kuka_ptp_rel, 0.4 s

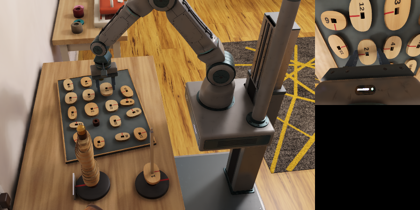R joints 11 32 -5 108 5 40 62, 533 -126 41, 0 1 -100, 99 15 0, 56. Torso joints 498. Base. Camera 438 1070 1014, -9 -73 -67, -99 11 1

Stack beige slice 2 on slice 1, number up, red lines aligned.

PTP_REL {A1 -7.30, A2 -12.99, A3 -0.84, A4 1.96, A5 -1.75, A6 10.70, A7 8.20}
GRIP(52.0)
